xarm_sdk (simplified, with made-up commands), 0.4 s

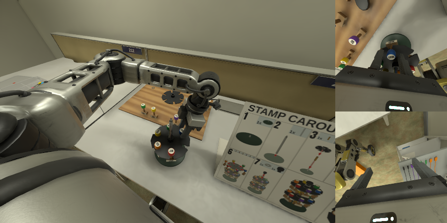R 57 -572 282, 0 0 -100, 0 -100 0, 110. L 367 129 115, -14 19 -97, -82 -58 1, 40. Base. Head 31 45. Camera 110 43 481, 61 37 -70, 52 -85 0
right.set_servo_cartesian([57.1, -571.6, 282.1, -180.0, 0.0, 0.0])
right.set_gripper_position(850)
left.set_servo_cartesian([366.7, 129.5, 114.8, 179.7, 13.9, -55.0])
left.set_gripper_position(313)
base.move(0.0, 0.0, 0.0)
head.move(31.5, 44.6)

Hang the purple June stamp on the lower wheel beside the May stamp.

left.set_servo_cartesian([380.3, 131.3, 148.0, 179.5, 12.5, -52.7])
head.move(31.4, 44.6)
